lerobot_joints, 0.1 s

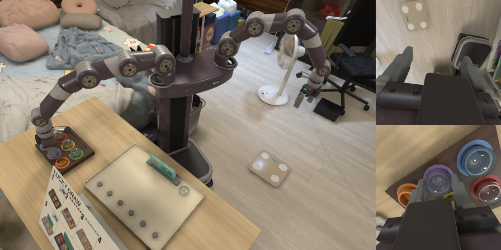R joints 93 85 -1 48 0 43 -1, 32 -752 54, 0 -10 -99, -100 4 0, 48. L joints 43 39 23 77 0 41 -43, 397 505 191, 0 0 -100, 0 -100 0, 94. Torso joints 808. Base. Camera 933 -576 1023, -58 37 -73, 48 87 7
{"right_j1.pos": 92.9, "right_j2.pos": 84.8, "right_j3.pos": -1.0, "right_j4.pos": 48.0, "right_j5.pos": 0.1, "right_j6.pos": 42.6, "right_j7.pos": -0.9, "right_grip.pos": 51, "left_j1.pos": 43.0, "left_j2.pos": 39.4, "left_j3.pos": 22.7, "left_j4.pos": 76.9, "left_j5.pos": 0.0, "left_j6.pos": 41.1, "left_j7.pos": -43.0, "left_grip.pos": 100, "t1.pos": 808.3, "forward.pos": 0.0, "left.pos": 0.0, "turn_left.pos": 0.0}

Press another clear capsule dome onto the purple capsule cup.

{"right_j1.pos": 93.0, "right_j2.pos": 83.7, "right_j3.pos": -0.4, "right_j4.pos": 49.1, "right_j5.pos": 0.3, "right_j6.pos": 42.4, "right_j7.pos": -1.2, "right_grip.pos": 40, "left_j1.pos": 43.0, "left_j2.pos": 39.3, "left_j3.pos": 22.6, "left_j4.pos": 77.0, "left_j5.pos": 0.0, "left_j6.pos": 41.2, "left_j7.pos": -43.0, "left_grip.pos": 100, "t1.pos": 807.5, "forward.pos": 0.0, "left.pos": -0.1, "turn_left.pos": 0.0}
